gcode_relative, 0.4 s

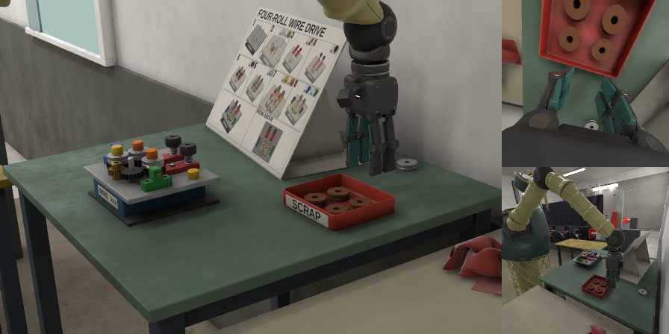R 857 -426 927, -1 -1 -100, 34 94 -1, 49. Base. Camera -263 -1078 1379, 73 60 -34, 62 -78 -5

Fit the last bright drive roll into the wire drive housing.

G91 G1 X91.0 Y5.3 Z-3.6 A0.1 B0.1 C-0.5 S49.4
